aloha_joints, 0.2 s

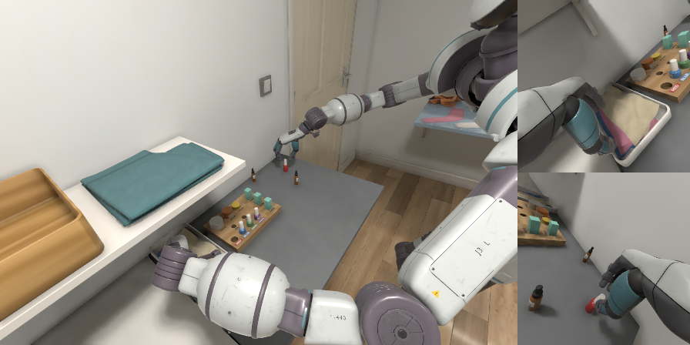R joints 48 62 -41 113 35 -49 39, 692 -318 88, 16 4 -99, 97 19 17, 30, tips 21 33 153, 30 83 155, 6 83 154. L joints 66 39 -29 64 82 -59 -48, 885 377 95, 15 -14 -98, -71 67 -20, 74, tips 21 -10 153, 30 -105 155, 5 -105 154. Torso joints 483. Base. Camera 474 752 755, 27 -78 -57, -96 -27 -9
[1.148, 0.689, -0.509, 1.120, 1.432, -1.030, -0.836, 0.62, 0.021, -0.010, 0.153, 0.030, -0.105, 0.155, 0.005, -0.105, 0.154, 0.829, 1.084, -0.724, 1.975, 0.605, -0.849, 0.684, 0.25, 0.021, 0.033, 0.153, 0.030, 0.083, 0.155, 0.006, 0.083, 0.154, 0.483, 0.000, 0.000, 0.000]

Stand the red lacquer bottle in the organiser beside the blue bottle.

[1.148, 0.688, -0.509, 1.120, 1.432, -1.030, -0.837, 0.63, 0.021, -0.010, 0.153, 0.030, -0.105, 0.155, 0.005, -0.105, 0.154, 0.826, 1.078, -0.743, 1.962, 0.582, -0.831, 0.697, 0.23, 0.021, 0.034, 0.153, 0.030, 0.083, 0.155, 0.006, 0.083, 0.154, 0.483, 0.000, 0.000, 0.000]
